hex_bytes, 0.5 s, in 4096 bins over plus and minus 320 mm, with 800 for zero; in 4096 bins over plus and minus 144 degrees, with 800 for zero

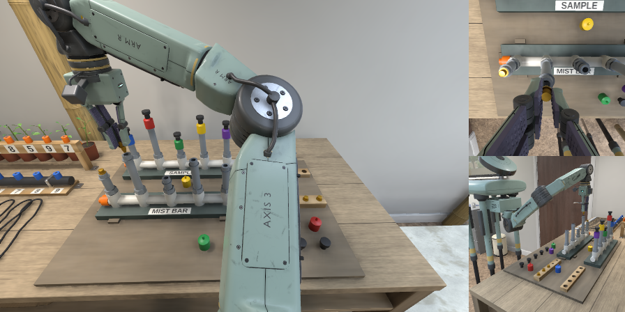R -269 229 394, 0 100 0, 100 0 2, 10. Base. Head 0 35. Camera 488, 0 58 82, 100 0 0

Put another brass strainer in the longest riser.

8077FE88A800800800EE4800800800800800
